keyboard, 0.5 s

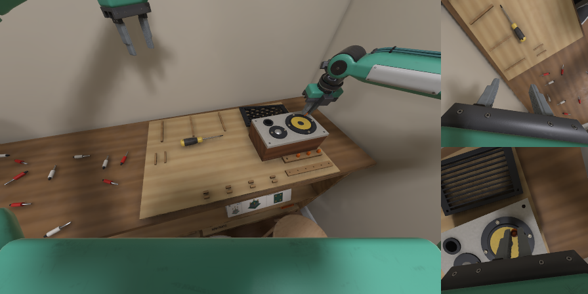R 363 380 505, -1 98 20, 100 0 5, 12. L -240 152 515, 0 100 0, -50 0 -87, 58. Base. Head 0 50. Camera 538, 0 77 63, 100 0 0

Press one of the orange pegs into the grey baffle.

R> d22 f9 w40 e3 x12
